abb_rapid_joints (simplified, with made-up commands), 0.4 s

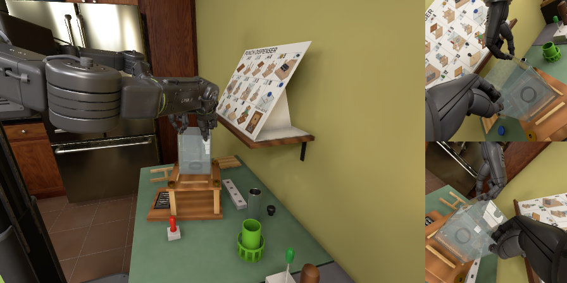R joints 71 39 -81 85 97 -48 -40, 575 -87 308, 10 6 -99, 26 96 9, 0, tips 13 35 104, 20 45 105, 5 45 106, -9 36 47, -18 35 43. L joints 86 29 -106 114 35 -71 83, 505 30 308, 10 6 -99, -96 27 -8, 0, tips 13 -35 104, 20 -45 105, 7 -45 105, -9 -36 47, -19 -36 42. Torso joints 925. Base. Camera 412 -736 549, 26 90 -36, 96 -28 -2
T_ROB_R: MoveAbsJ [71.4,38.7,-81.2,84.6,97.3,-48.0,-40.2], v10, fine, tool0;
T_ROB_R: g_MoveTo 0.0;
T_ROB_R: Set_thumb [13.1,34.8,103.9];
T_ROB_R: Set_index [19.7,45.0,104.6];
T_ROB_R: Set_middle [5.4,44.9,105.5];
T_ROB_R: Set_ring [-8.7,35.6,47.3];
T_ROB_R: Set_little [-18.2,34.8,43.0];
T_ROB_L: MoveAbsJ [85.6,29.3,-105.6,114.5,34.8,-71.2,83.4], v10, fine, tool0;
T_ROB_L: g_MoveTo 0.0;
T_ROB_L: Set_thumb [12.8,-34.8,103.8];
T_ROB_L: Set_index [19.7,-44.9,105.5];
T_ROB_L: Set_middle [6.7,-45.1,105.0];
T_ROB_L: Set_ring [-8.9,-35.7,46.6];
T_ROB_L: Set_little [-18.5,-35.5,42.3];
Set_torso [925.1];
Set_base [0.0,0.0,0.0];

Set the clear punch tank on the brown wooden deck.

T_ROB_R: MoveAbsJ [70.7,39.5,-81.3,85.2,97.0,-47.4,-40.3], v20, fine, tool0;
T_ROB_R: Set_thumb [14.4,54.6,94.9];
T_ROB_R: Set_index [17.0,35.3,100.4];
T_ROB_R: Set_middle [4.0,31.8,97.5];
T_ROB_R: Set_ring [-8.4,35.4,47.4];
T_ROB_R: Set_little [-17.8,34.4,43.8];
T_ROB_L: MoveAbsJ [84.8,28.7,-105.8,114.4,34.0,-71.5,83.8], v20, fine, tool0;
T_ROB_L: Set_thumb [13.8,-53.9,94.8];
T_ROB_L: Set_index [17.7,-33.9,101.5];
T_ROB_L: Set_middle [4.3,-34.1,98.3];
T_ROB_L: Set_ring [-9.1,-36.0,46.3];
T_ROB_L: Set_little [-18.2,-35.5,42.3];
Set_base [0.1,-0.1,0.0];
